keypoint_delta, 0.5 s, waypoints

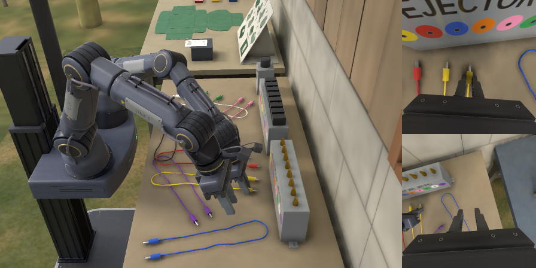R 40 713 689, 34 94 -6, -20 0 -98, 27. L 106 927 967, 33 94 -8, -24 0 -97, 12. Base. Camera 1741, -3 59 81, 100 4 0

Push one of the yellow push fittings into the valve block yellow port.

R504507517500501499501501499 L487455516504500513498500490 B499501500
